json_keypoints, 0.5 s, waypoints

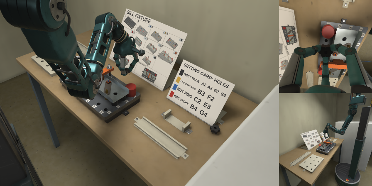R 420 232 157, -1 -1 -100, -98 20 1, 27, tips 0 -21 152, 19 11 152, -18 11 152. Base. Camera -11 -527 776, 42 63 -66, 84 -55 1
{"arm": {"points": [421.3, 233.8, 277.2, 442.6, 227.6, 157.0, 396.8, 236.7, 157.5], "thumb": [0.0, -21.4, 152.2], "index": [19.4, 11.2, 151.9], "middle": [-18.3, 10.6, 152.1]}, "base": [0.0, 0.0, 0.000]}

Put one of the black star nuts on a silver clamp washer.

{"arm": {"points": [392.6, 332.3, 287.9, 408.2, 337.4, 167.9, 377.9, 326.9, 167.8], "thumb": [0.0, -6.4, 145.9], "index": [2.0, 1.3, 142.9], "middle": [0.2, -0.4, 142.1]}, "base": [0.1, 0.0, 0.000]}
